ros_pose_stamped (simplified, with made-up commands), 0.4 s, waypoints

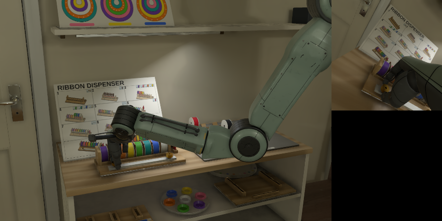R 630 294 42, 18 -9 -98, 89 -41 20, 8, tips 14 37 148, 25 74 150, 8 53 84, -13 50 76. Base. Camera -320 851 542, 74 -61 -28, -64 -77 0
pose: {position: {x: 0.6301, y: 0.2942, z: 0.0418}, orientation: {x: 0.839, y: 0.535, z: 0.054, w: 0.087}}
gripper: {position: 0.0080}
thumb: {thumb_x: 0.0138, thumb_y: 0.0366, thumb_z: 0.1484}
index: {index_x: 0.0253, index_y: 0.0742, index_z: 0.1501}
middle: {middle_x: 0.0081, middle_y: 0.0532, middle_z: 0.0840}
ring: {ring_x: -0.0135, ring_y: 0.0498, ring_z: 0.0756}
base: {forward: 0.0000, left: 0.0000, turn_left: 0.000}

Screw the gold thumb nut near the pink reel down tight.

pose: {position: {x: 0.6307, y: 0.2946, z: 0.0422}, orientation: {x: 0.839, y: 0.535, z: 0.056, w: 0.087}}
gripper: {position: 0.0144}
thumb: {thumb_x: 0.0196, thumb_y: 0.0320, thumb_z: 0.1485}
index: {index_x: 0.0212, index_y: 0.0797, index_z: 0.1501}
middle: {middle_x: 0.0080, middle_y: 0.0532, middle_z: 0.0840}
ring: {ring_x: -0.0135, ring_y: 0.0498, ring_z: 0.0757}
base: {forward: 0.0000, left: 0.0000, turn_left: -0.001}
